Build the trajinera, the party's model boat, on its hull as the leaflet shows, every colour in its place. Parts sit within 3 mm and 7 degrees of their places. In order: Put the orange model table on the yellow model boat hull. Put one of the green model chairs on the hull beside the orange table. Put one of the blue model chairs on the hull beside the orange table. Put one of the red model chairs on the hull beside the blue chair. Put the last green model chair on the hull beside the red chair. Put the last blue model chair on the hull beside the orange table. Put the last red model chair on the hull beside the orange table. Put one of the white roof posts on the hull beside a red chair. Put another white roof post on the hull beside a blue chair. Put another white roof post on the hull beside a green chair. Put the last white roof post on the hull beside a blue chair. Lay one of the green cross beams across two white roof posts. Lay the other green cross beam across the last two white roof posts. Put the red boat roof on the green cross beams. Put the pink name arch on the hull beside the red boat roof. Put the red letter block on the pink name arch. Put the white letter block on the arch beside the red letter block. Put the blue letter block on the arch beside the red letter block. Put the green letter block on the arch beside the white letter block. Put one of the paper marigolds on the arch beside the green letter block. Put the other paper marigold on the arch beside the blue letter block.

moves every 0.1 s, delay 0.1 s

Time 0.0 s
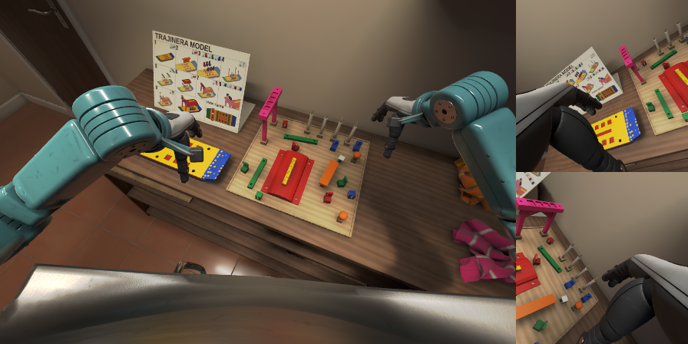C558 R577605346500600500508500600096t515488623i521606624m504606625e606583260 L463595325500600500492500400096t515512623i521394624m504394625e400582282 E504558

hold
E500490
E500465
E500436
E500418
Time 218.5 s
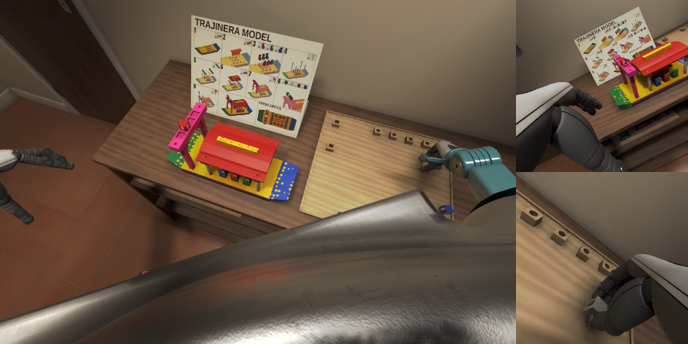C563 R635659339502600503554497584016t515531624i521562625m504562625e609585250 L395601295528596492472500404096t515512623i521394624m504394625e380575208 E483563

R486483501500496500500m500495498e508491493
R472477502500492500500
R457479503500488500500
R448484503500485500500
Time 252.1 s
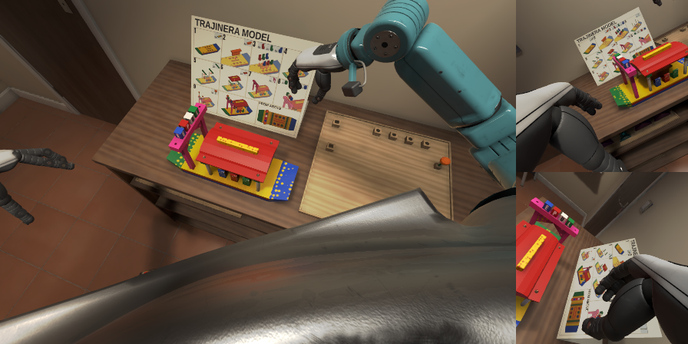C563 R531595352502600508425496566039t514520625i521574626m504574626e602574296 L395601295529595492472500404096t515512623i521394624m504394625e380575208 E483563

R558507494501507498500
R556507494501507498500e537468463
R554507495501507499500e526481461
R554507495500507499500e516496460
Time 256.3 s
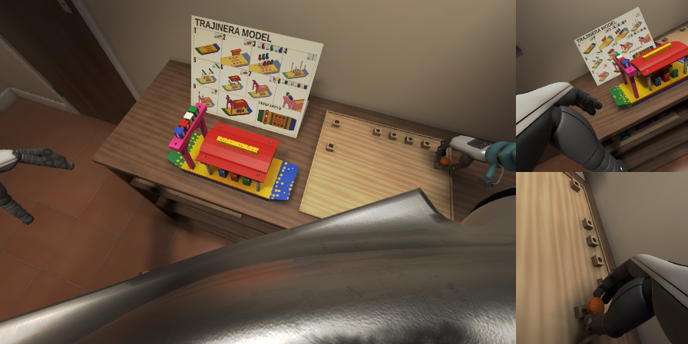C563 R648653339516598508466498594027t515526625i521567626m504569626e612582261 L395601295528596492472500404096t515512623i521394624m504394625e380575208 E483563

Rt500504500i500492500m500494500
Rt500500499i500498499m500494500
Rt500500499m500494499
Rt500505499i500493498m500499499
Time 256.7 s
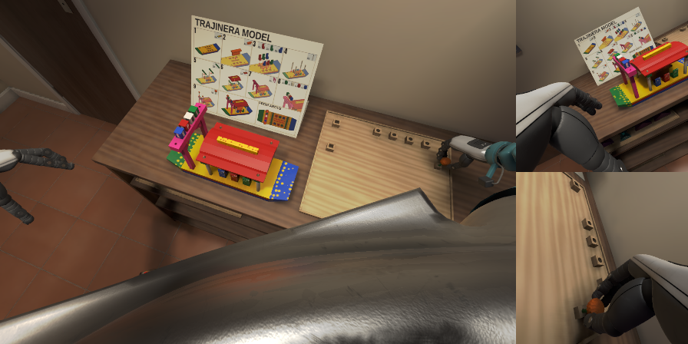C563 R648653339516598508466498594022t515526625i521563626m504562626e612582261 L395601295528596492472500404096t515512623i521394624m504394625e380575208 E483563

Rt500510498i500491498m500499499
R500498500t501512498i500490498
R500488500i499492498
R499476500m500498499
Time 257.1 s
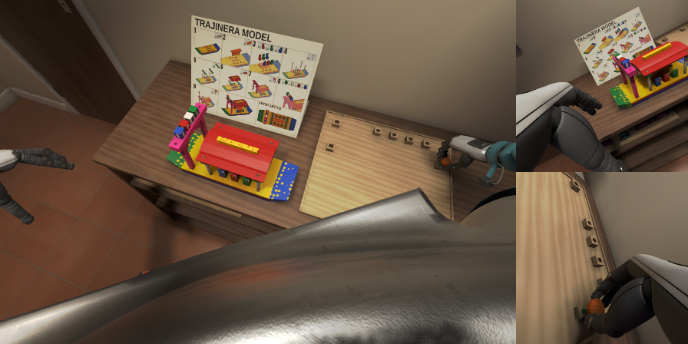C563 R648653339516598508466498594020t515526625i522561626m504562625e612582260 L395601295528596492472500404096t515512623i521394624m504394625e380575208 E483563

R491466501i499492498e512487480
R480462503500498500500e512486478
R465469505500497500500t502511497i499491497e507491480
R453480506500496501500t502513497i499490497m501497499
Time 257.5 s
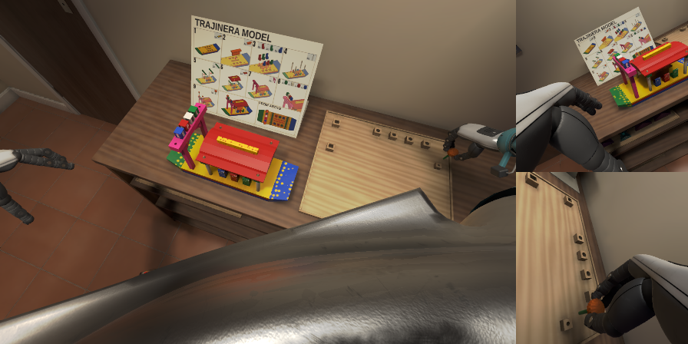C563 R642639340516598508464498593020t515527625i521561626m504562625e616577253 L395601295528596492472500404096t515512623i521394624m504394625e380575209 E483563

R446488507500495501500
R445489507500495501500
R446490507500495501500
R446490507500495501500
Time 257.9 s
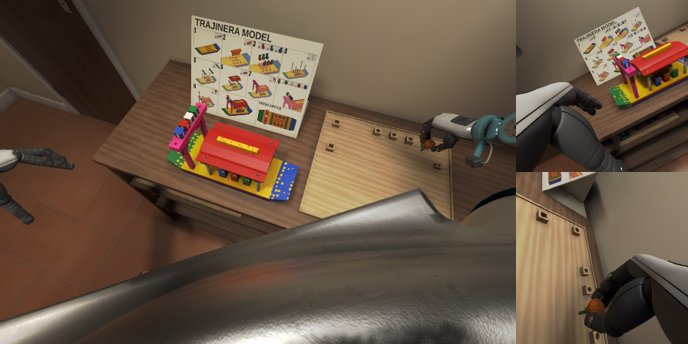C563 R620633343515598509458498591019t515527625i521561626m504562625e616577248 L395601295528596492472500404096t515512623i521394624m504394625e380575208 E483563

R446490508501495500500
R446490508501495500500
R446490507500495501500
R446490507500495501500
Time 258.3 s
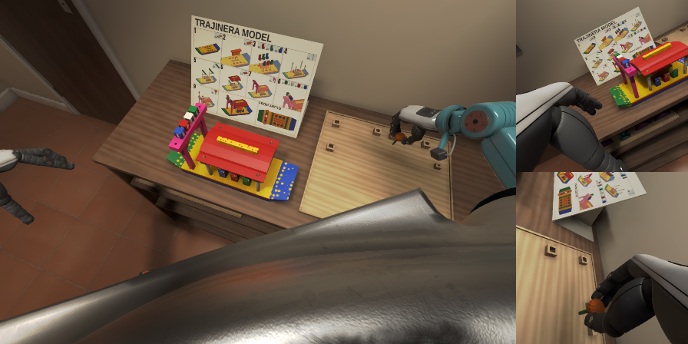C563 R597629347515598511452498588019t515527625i521561626m504561625e613580250 L395601295528596492472500404096t515512623i521394624m504394625e380575208 E483563

R445490507500495501500
R446489507500495500500
R446489507500495500500
R446490507500495501500e481514526
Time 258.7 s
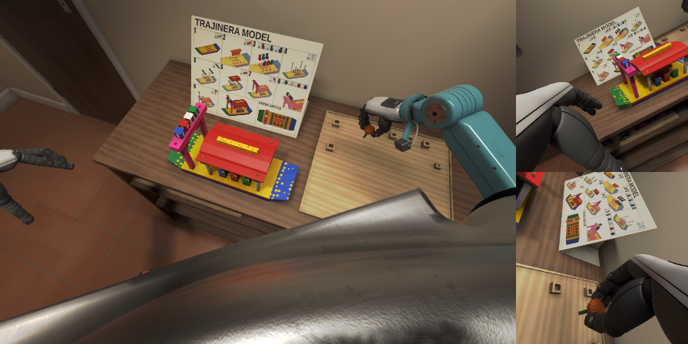C563 R574624350514598511446498584019t515527625i521561626m504561625e610584258 L395601295528596492472500404096t515512623i521394624m504394625e380575208 E483563

R446490507500494501500e477515527
R446490508500494500500
R446490508500495500500
R446490507500495501500
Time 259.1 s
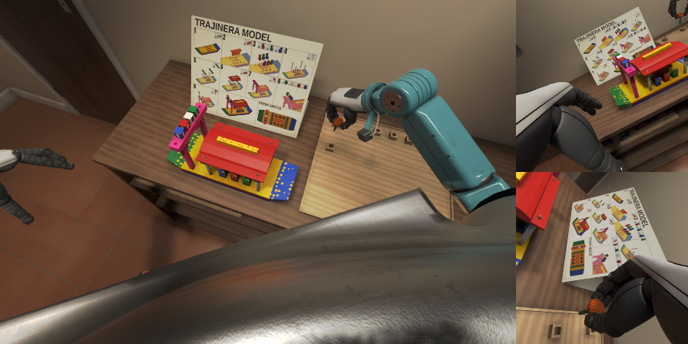C563 R552620353513598512440498580019t515527625i521561626m504561625e601590270 L395601295528596492472500404096t515512623i521394624m504394625e380575208 E483563

R446489507500495501500
R446489507500495500500
R446490507500495500500
R446490507500495501500
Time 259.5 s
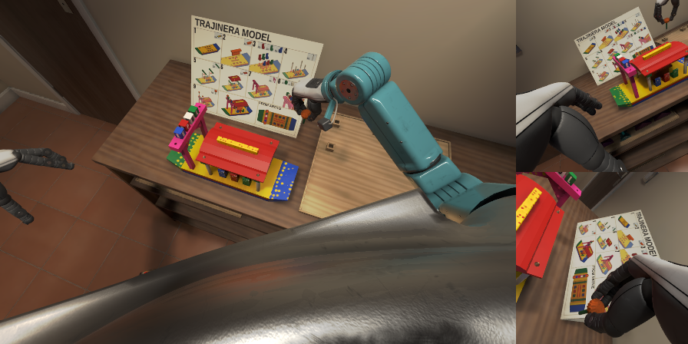C563 R529616357512598513434498575019t515527625i521561626m504561625e587594282 L395601295528596492472500404096t515512623i521394624m504394625e380575208 E483563

R446490507500495501500
R446490507500495500500t503513497
R446490507500495500500
R446490507500495500500
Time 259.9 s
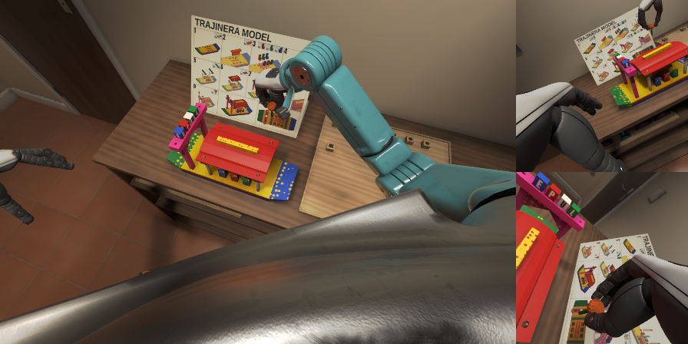C563 R506612360511598513429498570019t515527625i521561626m504561625e570594293 L395601295528596492472500404096t515512623i521394624m504394625e380575208 E483563

R446489507501495501500
R445489507501495501500e465483522
R445490507500495501500e472474528
R447490507500495500500e474469529
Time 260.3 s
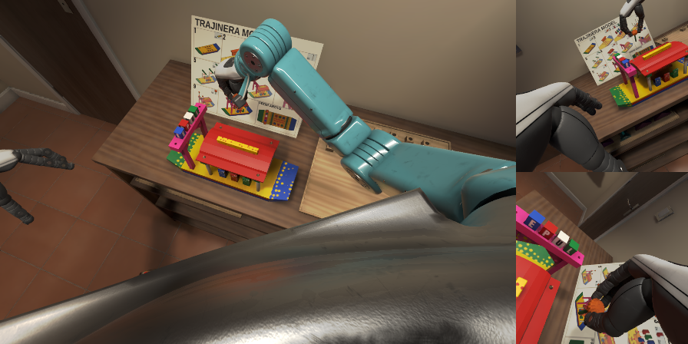C563 R483607363510598515424498565019t516527625i521561626m504561625e553589302 L395601295528596492472500404096t515512623i521394624m504394625e380575209 E483563

R448491507500495501500e467472521
R450494507500495501500
R463505504
R479514502500498501500
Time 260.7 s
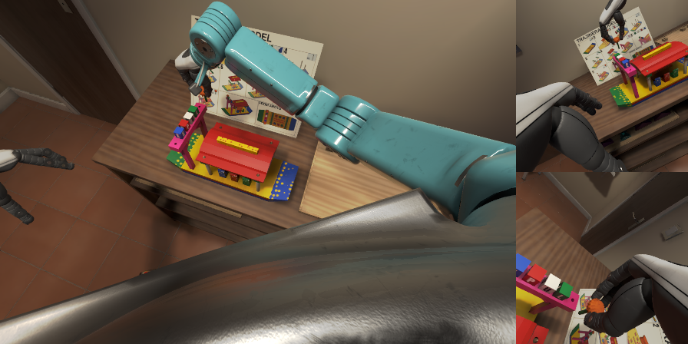C563 R461604366509598515420498560019t516527625i521561626m504561625e539577311 L395601295528596492472500404096t515512623i521394624m504394625e380575208 E483563

R493513502
hold
hold
hold
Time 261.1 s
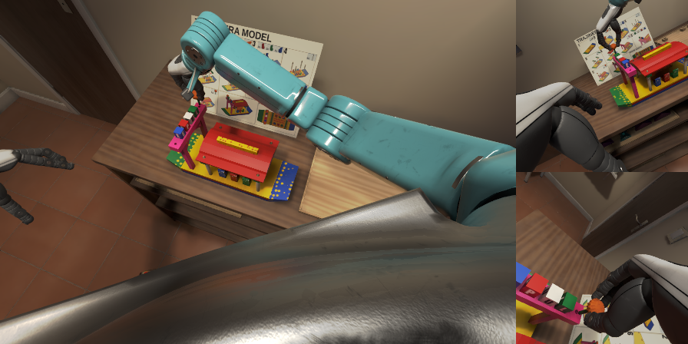C563 R458608367508599515419498559019t516527625i521561626m504561625e535576311 L395601295528596492472500404096t515512623i521394624m504394625e380575208 E483563

R499501500499500500500
R499502501498500500500
R498502501498500500500
R498501501498500500500
hold
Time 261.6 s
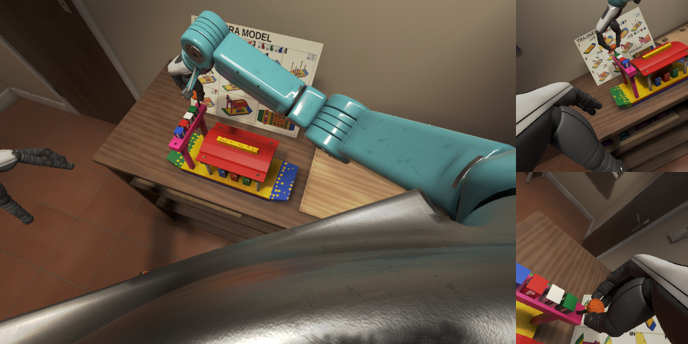C563 R458609367508599513419499559019t516527625i521561626m504561625e534576311 L395601295528596492472500404096t515512623i521394624m504394625e380575208 E483563

R500500500
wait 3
R500501500
R500502501499500499500
R500503501
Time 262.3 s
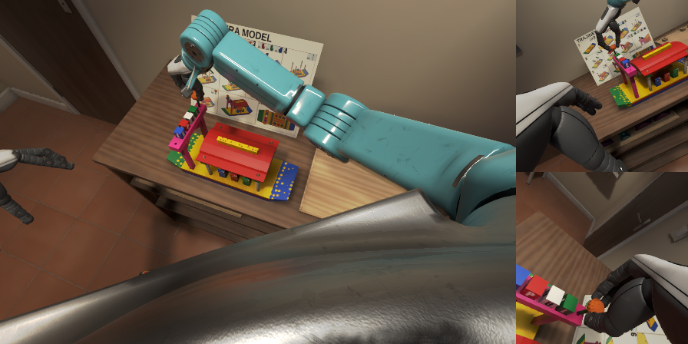C563 R457609367508599512419500559019t516527625i521561626m504561625e534575311 L395601295528596492472500404096t515512623i521394624m504394625e380575208 E483563

R500503500
R500503499
R500503500
hold
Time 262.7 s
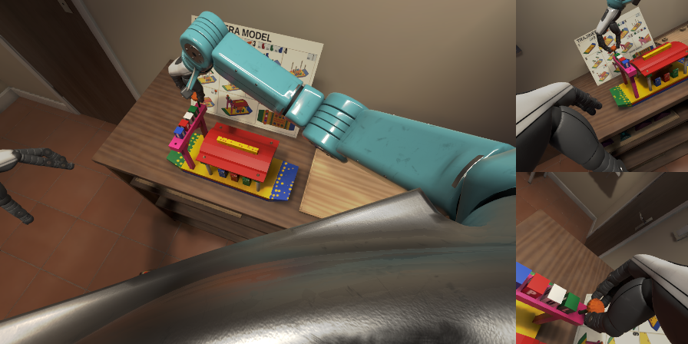C563 R458610367509599511419501559019t516527625i521561626m504561625e533575311 L395601295528596492472500404096t515512623i521394624m504394625e380575208 E483563

hold
hold
R500502499
R499504499501500500500
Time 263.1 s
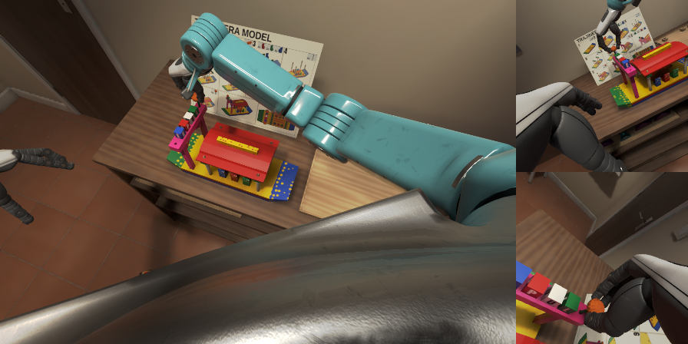C563 R457611367509599511419501559019t516527625i521561626m504561625e533575311 L395601295528596492472500404096t515512623i521394624m504394625e380575208 E483563

R499505500
R500505500
R500505500
R500504500
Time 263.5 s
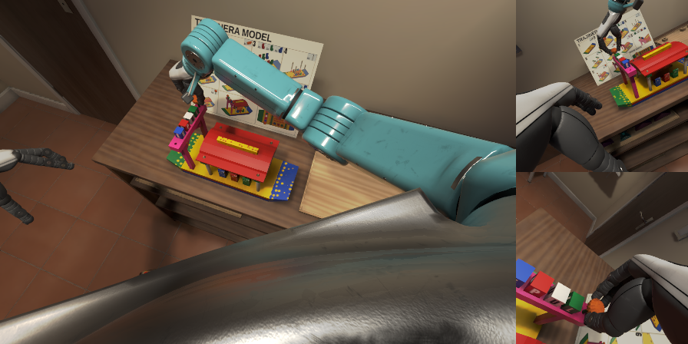C563 R457613367509599512419500559019t516527625i521561626m504561625e533576310 L395601295528596492472500404096t515512623i521394624m504394625e380575208 E483563

R500502500
hold
hold
Rt501506499i500495499m500499500
Rt501500500i500499500m500499500
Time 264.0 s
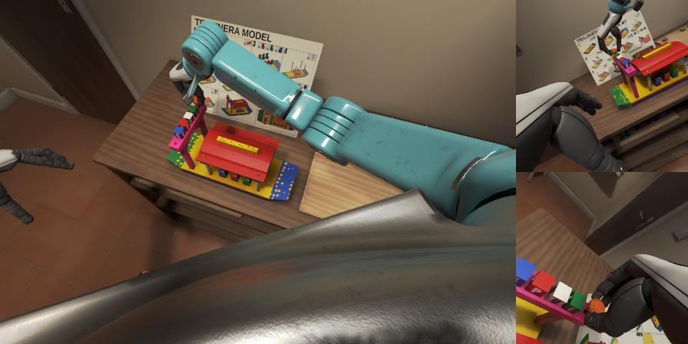C563 R457613367509599512419500559019t516527625i521561626m504561625e533576310 L395601295528596492472500404096t515512623i521394624m504394625e380575208 E483563

Rt500499500i500501500m500501500
Rt500498500i500502500m500502500
Rt500498500i500502500m500503500
Rt500498500i500503500m500503500
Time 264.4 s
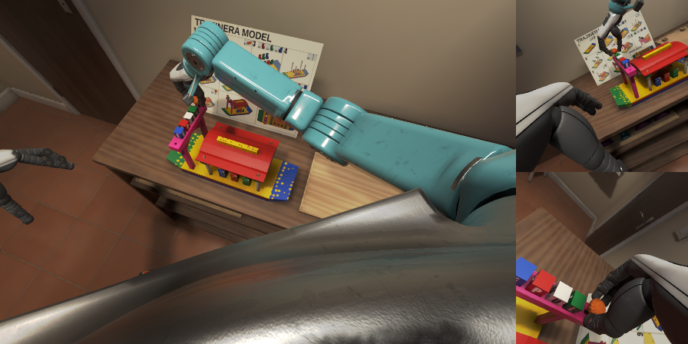C563 R457614367509599512419500559023t516525625i521563627m504563626e533576310 L395601295528596492472500404096t515512623i521394624m504394625e380575208 E483563

Rt500493500i500511499m500508500
Ri500511499m500510500
Rt500496500m500508500
Rt500500499
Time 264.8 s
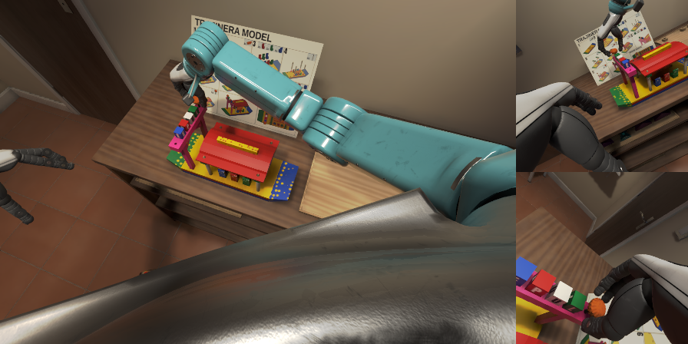C563 R457614367509599512419500559038t515519625i521573626m504572626e533576310 L395601295528596492472500404096t515512623i521394624m504394625e380575208 E483563

Rt500501500
hold
Ri500499500
R500499500
R500492500
R500479500
R502465500
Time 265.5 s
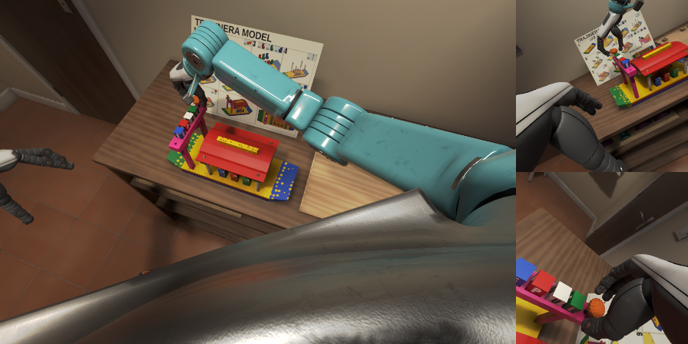C563 R457612367509599512419500559040t515519625i521574626m504574626e533576310 L395601295528596492472500404096t515512623i521394624m504394625e380575208 E483563

R505454499500499500500
R514450498500497500500
R526452496500495500500e520488514
R538464494500494500500e537491516
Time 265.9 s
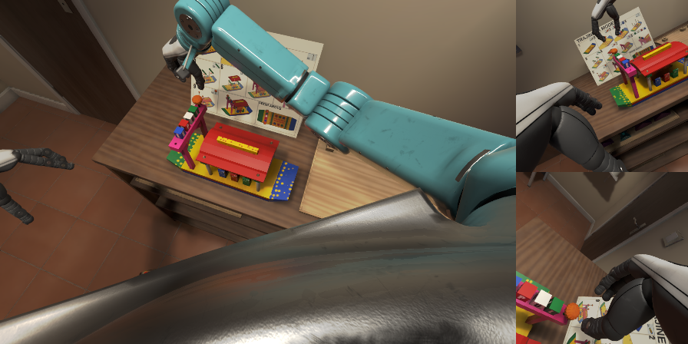C563 R460595367508599512418500557039t515520625i521574626m504574626e535571314 L395601295528596492472500404096t515512623i521394624m504394625e380575208 E483563

R549480491500492500500e549499511
R556494490499490500500
R557502488499490500500
R557505487500491499500
